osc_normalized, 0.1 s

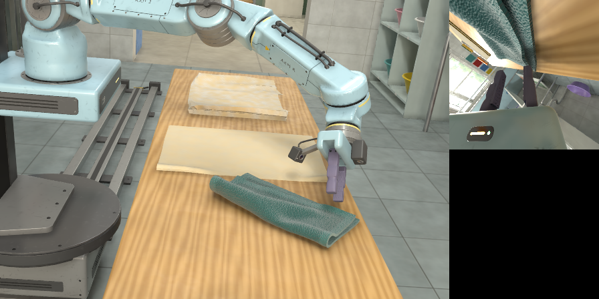R 670 -471 36, -10 -70 -71, 49 59 -64, 32. Camera 433 -1265 439, 4 92 -39, 100 -1 8

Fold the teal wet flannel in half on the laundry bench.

[-0.008, 0.024, 0.052, 0.000, -0.015, -0.027, 0.11]
